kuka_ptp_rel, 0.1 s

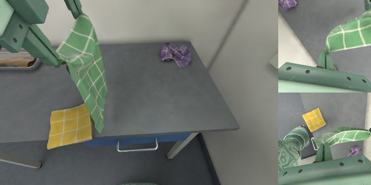R joints 144 -15 -92 78 153 -103 30, 351 164 1182, 25 2 -97, 96 7 26, 3. L joints 112 30 -71 85 140 -140 -18, 560 177 1176, 25 2 -97, -79 58 -19, 2. Torso joints 294. Base. Head 0 52. Camera 158 1 1323, 62 0 -79, 0 -100 0

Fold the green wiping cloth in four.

R: PTP_REL {A1 -0.93, A2 1.94, A3 -0.41, A4 3.34, A5 -1.06, A6 1.27, A7 0.39}
R: GRIP(6.0)
L: PTP_REL {A1 -0.79, A2 -1.45, A3 -0.42, A4 -0.67, A5 -0.51, A6 0.80, A7 0.34}
L: GRIP(0.0)
